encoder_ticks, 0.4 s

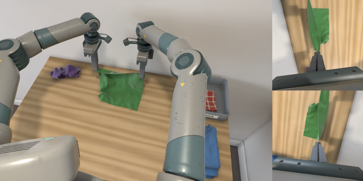R joints 102 1 -125 52 -53 78 -54, 724 -22 148, -14 -1 -99, 99 8 -14, 2. L joints 88 30 -90 71 94 -94 -44, 704 225 148, -13 -1 -99, -99 -8 14, 2. Torso joints 711. Base. Camera 55 -149 961, 57 13 -81, 26 -97 2
3209,2055,625,2639,1446,2934,1439,2,3054,2387,1026,2856,3122,978,1547,2,711,0,0,2048

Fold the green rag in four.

3231,2079,614,2712,1381,2830,1491,6,3055,2403,1025,2910,3052,1045,1583,1,712,0,0,2048
